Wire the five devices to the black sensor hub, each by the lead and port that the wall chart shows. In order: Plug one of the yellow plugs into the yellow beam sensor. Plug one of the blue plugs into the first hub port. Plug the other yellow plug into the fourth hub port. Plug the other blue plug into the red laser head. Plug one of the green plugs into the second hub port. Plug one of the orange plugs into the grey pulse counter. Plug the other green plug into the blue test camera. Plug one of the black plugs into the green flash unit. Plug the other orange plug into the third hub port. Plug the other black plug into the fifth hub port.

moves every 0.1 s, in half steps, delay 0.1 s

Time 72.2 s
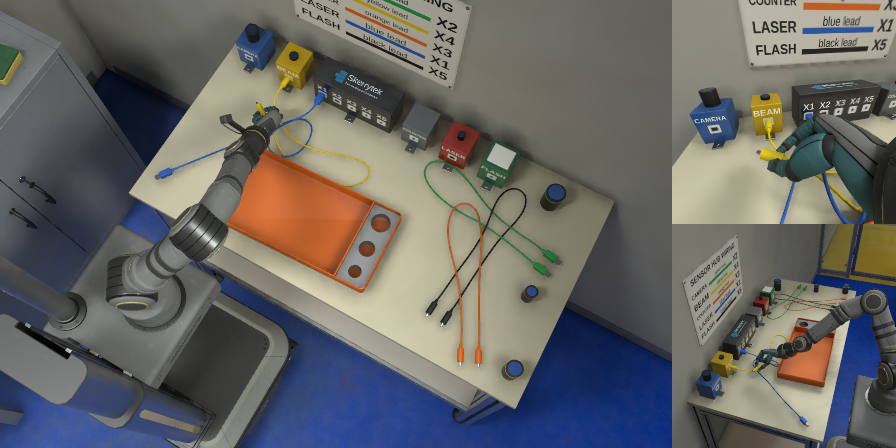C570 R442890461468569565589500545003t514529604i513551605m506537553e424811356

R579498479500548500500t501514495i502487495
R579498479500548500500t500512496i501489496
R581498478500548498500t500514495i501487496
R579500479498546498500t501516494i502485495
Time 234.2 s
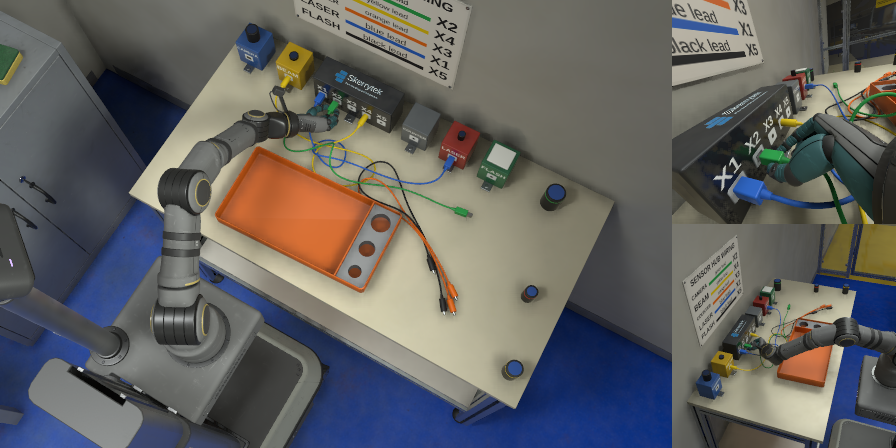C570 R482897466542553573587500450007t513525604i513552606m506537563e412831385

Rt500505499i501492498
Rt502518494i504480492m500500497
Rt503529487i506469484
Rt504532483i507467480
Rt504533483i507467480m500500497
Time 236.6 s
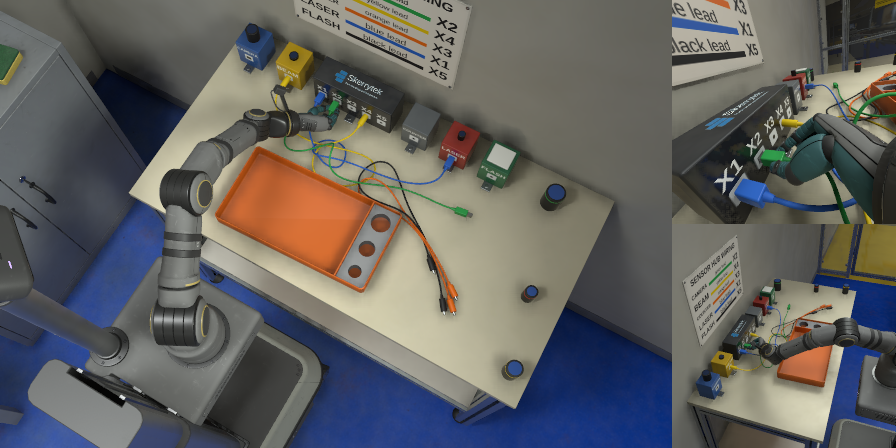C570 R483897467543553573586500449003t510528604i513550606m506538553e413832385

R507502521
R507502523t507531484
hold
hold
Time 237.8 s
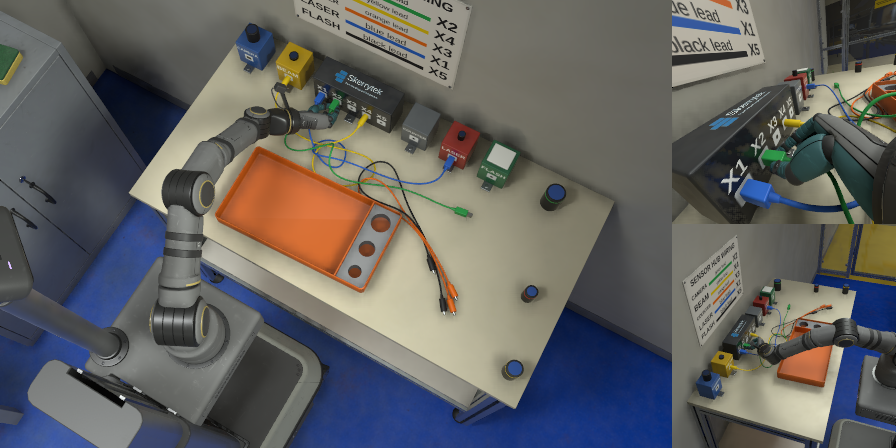C570 R483897468543553573586500449003t511528604i513550606m506538553e413832385

Rt505528487i507469483
Rt501510497i502489496
Rt499500500i500501500
Rt499499500i500501500
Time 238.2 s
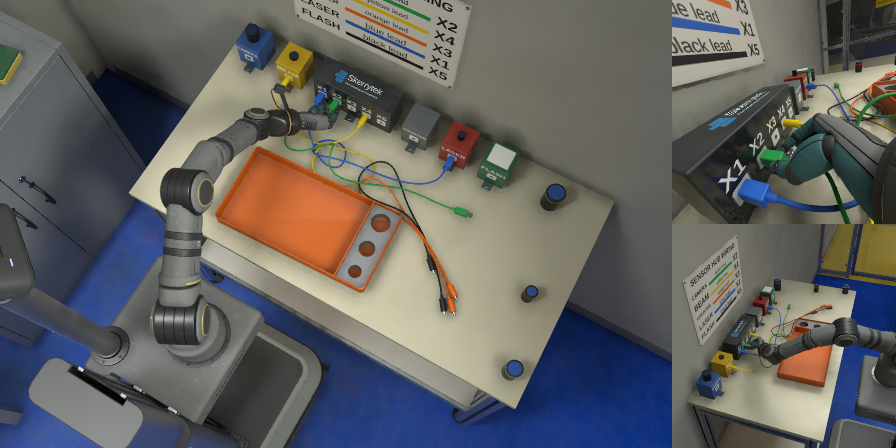C570 R483897467542553573586500450005t511527604i513551606m506538553e413832385

Rt500499500i500501500
Rt500498499i500501499
Rt500495499i499506499m500500501
Rt501492500i500509499m500500502
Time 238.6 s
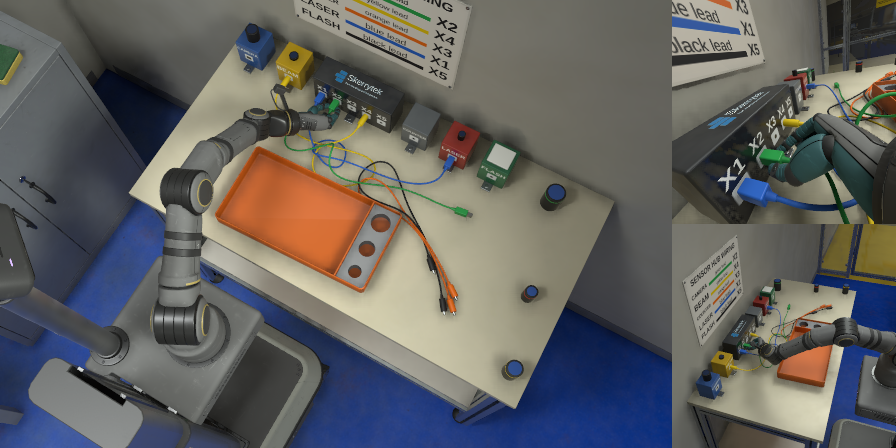C570 R483897467542553573587500450008t511525604i513553606m506538553e413832385

Rt501495501i500507500m500499506
Rt501498501i500502500m500498507
R500496498m500499506
R496482493t501501500m499500504
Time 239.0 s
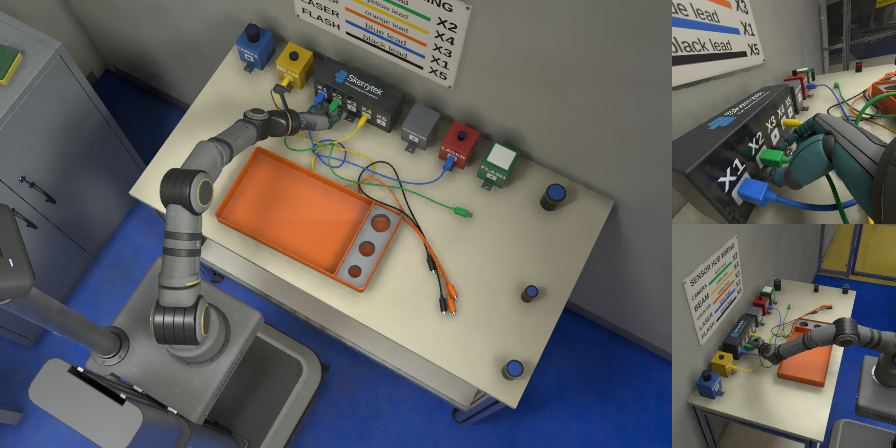C570 R483897467542553573587500450016t512519604i513560606m506536559e413831385

R493468485i500499500
R488456474m500500502
R483452467m500500501
R480454464
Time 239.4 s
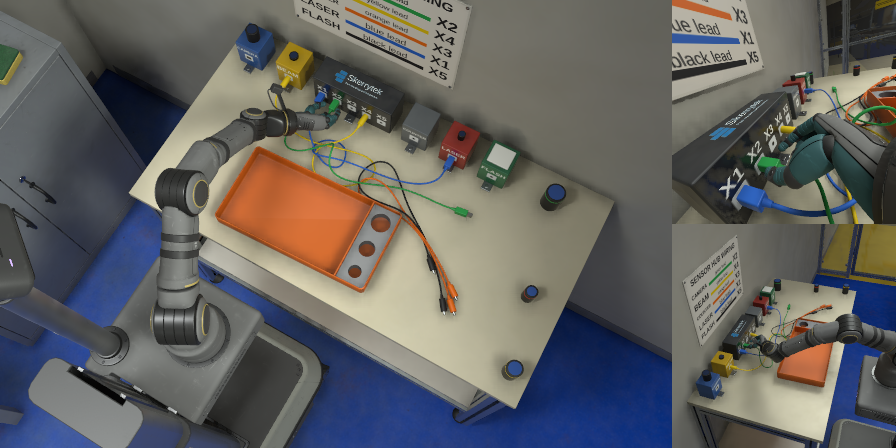C570 R481891464542553573587500450015t513520604i513559606m505536562e411825382

R483462467
R491476477
hold
hold
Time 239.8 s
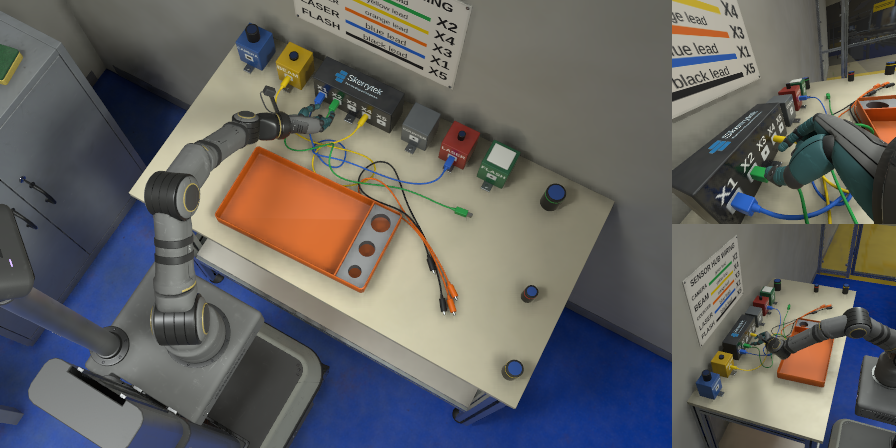C570 R479886459542553573587500450015t513520604i513559606m505536562e409819378

hold
B500499500
B500491500
B501476500
B501460500
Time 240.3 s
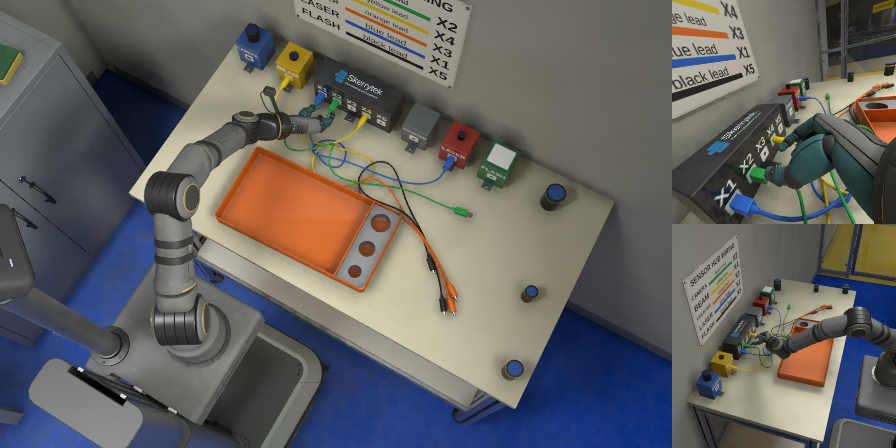C570 R479886459542553573587500450015t513520604i513559606m505536562e410819377

B501451500
R502498498 B501449500
B501454500
B501465500
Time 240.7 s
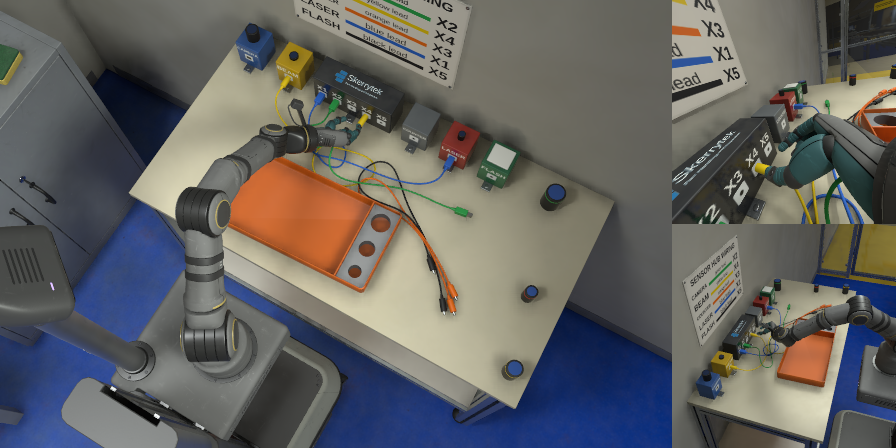C570 R499886448542553573587500450015t513520604i513559606m505536562e431819366

R498500500 B501481500
hold
hold
hold
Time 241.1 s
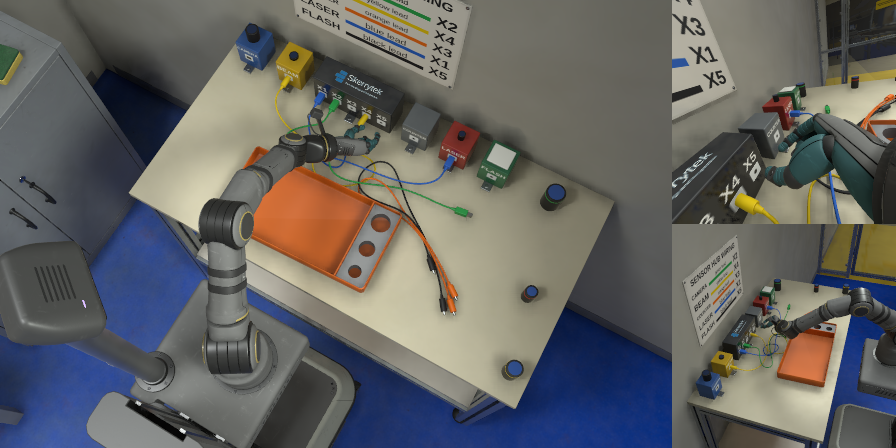C570 R505886445542553573587500450015t513520604i513559606m505536562e435819364

hold
R511502477500508500500
R521506454498516500500
R527506439498528502500
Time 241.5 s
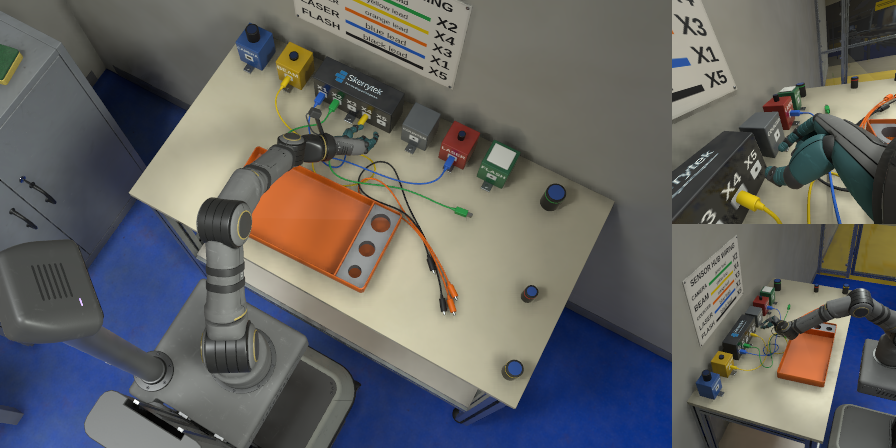C570 R505886444543553573586500449015t513520604i513559606m505536562e435819364

R531506434497538503500
R529506434497544503500
R529506434495548503500
R530504432497548505500
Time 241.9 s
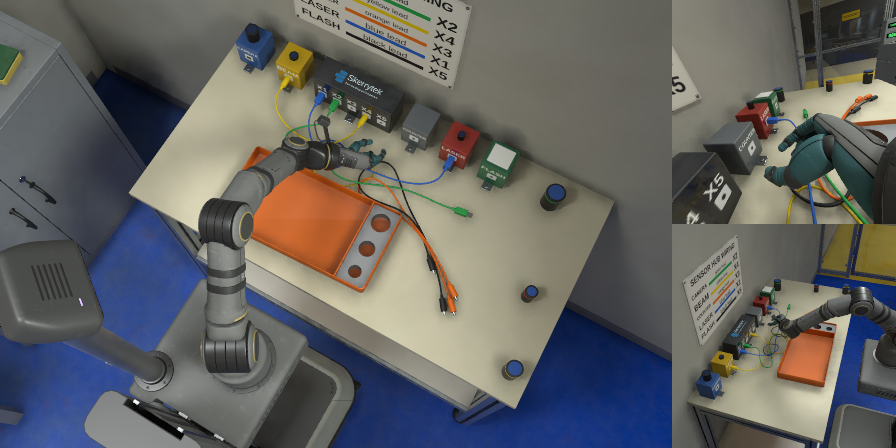C570 R510887433555555563575500434015t513520604i513559606m505536562e437818363

R530504432497548505500
R531502434497546505500
R531502434497548505500
R532502433497548505500
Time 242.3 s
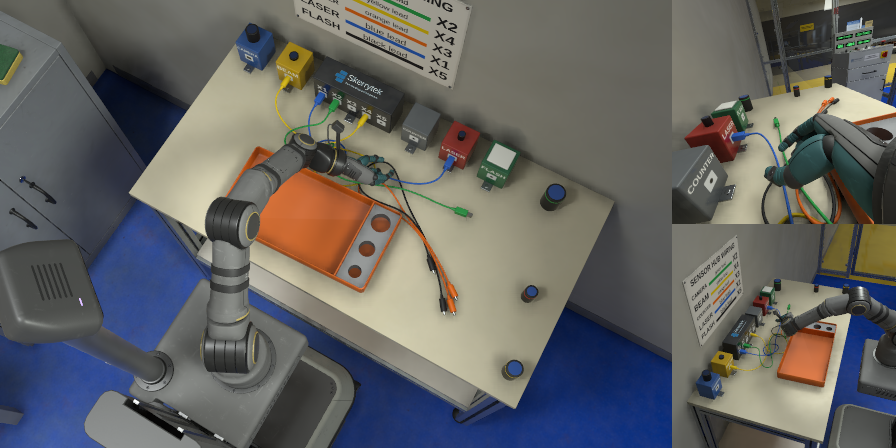C570 R516888421569557544553500415015t513520604i513559606m505536562e440820364

R532502433497548505500
R533502435497546505500
R533502435499546504500
R533502435499546504500
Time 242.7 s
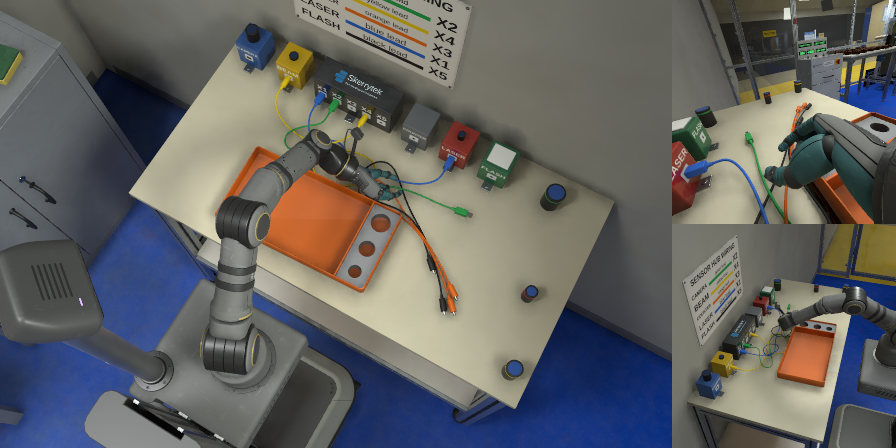C570 R522888408577560520525500403015t513520604i513559606m505536562e446823365

R532502433499548504500
R532502433499548506500
R534502433499548506500
R535500435501546506500
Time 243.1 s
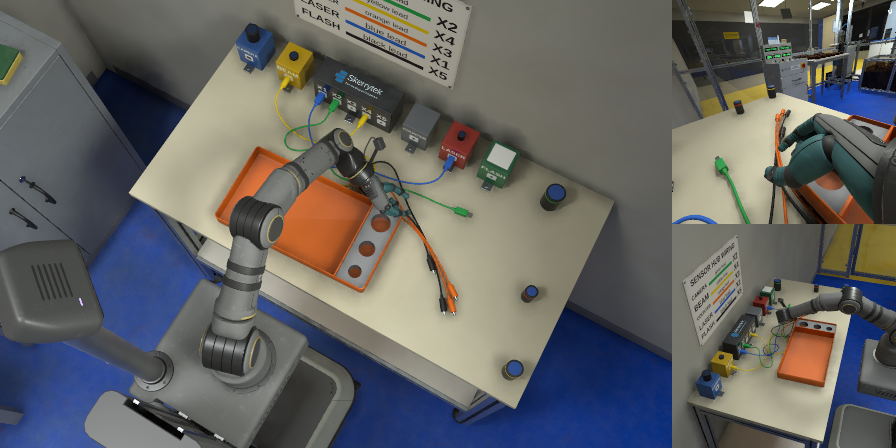C570 R528889396578563497497500400015t513520604i513559606m505536562e453827366

R535502435501546504500
R535502435501546504500
R534502433501546504500
R536502433501546506500
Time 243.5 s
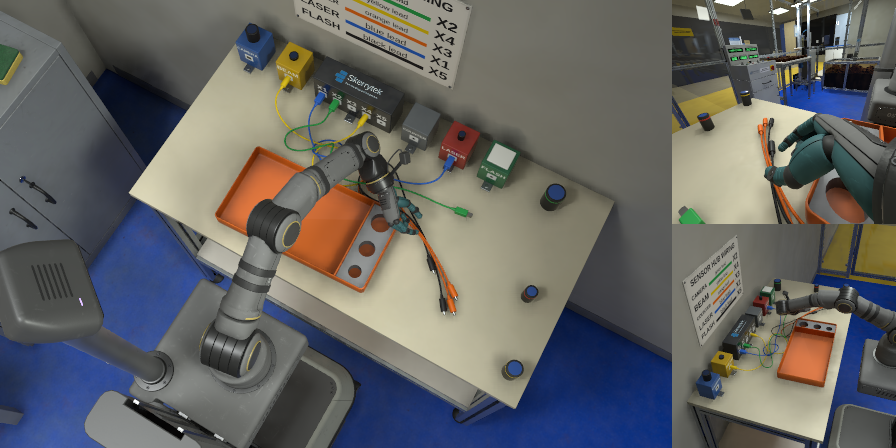C570 R533889386574564479473500404015t513520604i513559606m505536562e459831365

R536502433501546506500
R536506433503548503500
R534512433503546503500
R536522431503538503500e563544468
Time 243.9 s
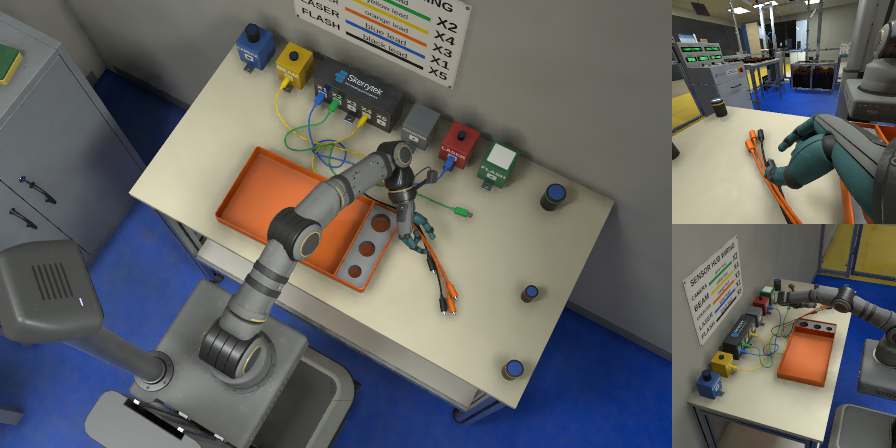C570 R539890374563567461447500415015t513520604i513559606m505536562e468838363

R536532431500528502500
R531540436500516502500
R523540448500508500500
R514530468
